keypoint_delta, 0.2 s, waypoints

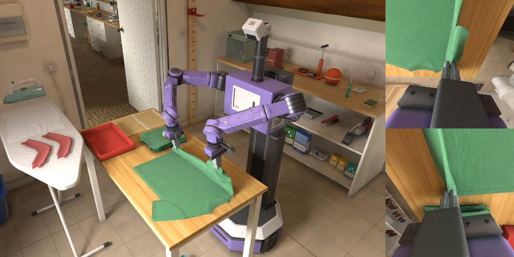R -90 911 1367, 12 99 9, -79 15 -59, 3. L 115 832 1089, 12 99 9, 79 -15 60, 4. Base. Camera 1763, 0 50 86, 100 0 0

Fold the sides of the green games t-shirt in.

R488503491509497507517498512 L476508483509496505517497511 B500500500
